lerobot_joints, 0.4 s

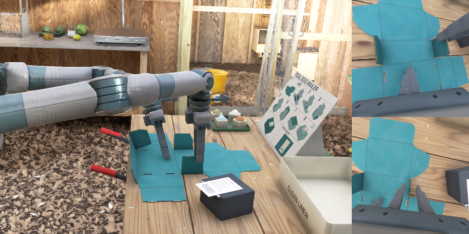R joints 105 13 -109 54 -71 84 -139, 784 -127 920, 5 0 -100, -5 -100 0, 36. L joints 84 24 -79 93 -101 73 -113, 697 -3 867, 25 -35 -90, -6 -93 35, 0. Torso joints 580. Base. Camera 443 -1368 1510, 19 92 -33, 98 -19 5
{"right_j1.pos": 104.7, "right_j2.pos": 13.4, "right_j3.pos": -109.3, "right_j4.pos": 54.4, "right_j5.pos": -71.1, "right_j6.pos": 83.6, "right_j7.pos": -139.1, "right_grip.pos": 28, "left_j1.pos": 83.7, "left_j2.pos": 24.0, "left_j3.pos": -79.2, "left_j4.pos": 92.5, "left_j5.pos": -101.3, "left_j6.pos": 73.3, "left_j7.pos": -112.7, "left_grip.pos": 0, "t1.pos": 579.7, "forward.pos": 0.0, "left.pos": 0.0, "turn_left.pos": 0.0}

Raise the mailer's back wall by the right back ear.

{"right_j1.pos": 103.9, "right_j2.pos": 13.1, "right_j3.pos": -109.4, "right_j4.pos": 54.0, "right_j5.pos": -71.6, "right_j6.pos": 82.9, "right_j7.pos": -139.2, "right_grip.pos": 28, "left_j1.pos": 83.0, "left_j2.pos": 23.6, "left_j3.pos": -79.9, "left_j4.pos": 92.0, "left_j5.pos": -101.8, "left_j6.pos": 73.0, "left_j7.pos": -113.0, "left_grip.pos": 0, "t1.pos": 579.0, "forward.pos": 0.0, "left.pos": 0.1, "turn_left.pos": 0.0}
